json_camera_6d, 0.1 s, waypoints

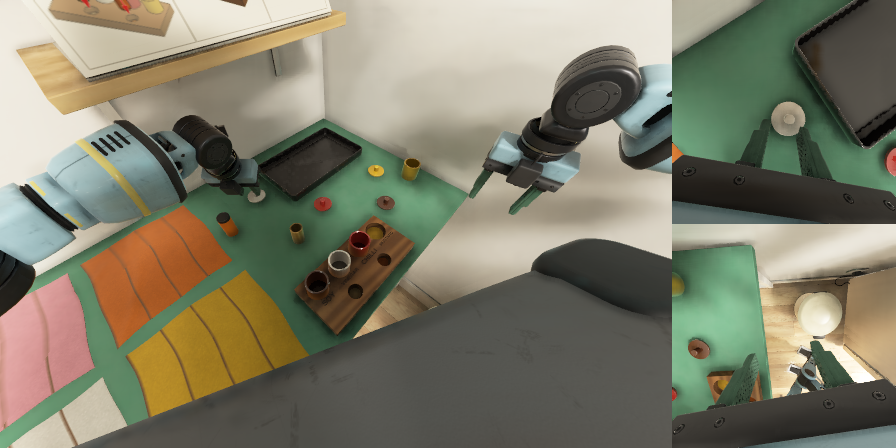R 315 -49 445, 2 56 83, 83 45 -32, 66. L -232 -89 596, 1 26 97, 100 0 -1, 34. Base. Head -19 54. Camera 480, 0 -58 -81
{"right": {"position": [0.315, -0.049, 0.445], "rotation": [0.558, -0.696, 0.452, 0.830, 0.454, -0.325], "gripper": 0.066}, "left": {"position": [-0.232, -0.089, 0.596], "rotation": [0.005, -0.966, 0.260, 1.000, 0.003, -0.009], "gripper": 0.034}, "base": [0.000, 0.000, 0.000], "head": [-0.330, 0.948]}

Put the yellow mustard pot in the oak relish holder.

{"right": {"position": [0.322, -0.051, 0.448], "rotation": [0.590, -0.677, 0.441, 0.808, 0.483, -0.339], "gripper": 0.066}, "left": {"position": [-0.232, -0.088, 0.596], "rotation": [0.007, -0.964, 0.264, 1.000, 0.005, -0.009], "gripper": 0.034}, "base": [0.000, 0.000, -0.001], "head": [-0.330, 0.945]}
